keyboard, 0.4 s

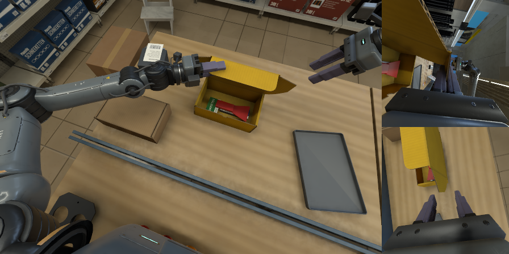R 378 360 319, -43 89 14, 34 2 94, 46. L 97 381 355, 99 -1 17, -1 -100 -4, 6. Base. Camera 1466, 0 93 36, 100 0 0

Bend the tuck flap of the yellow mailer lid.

R> a2 f2 w5 q1 L> d1 f16 w5 i27 l10 x6
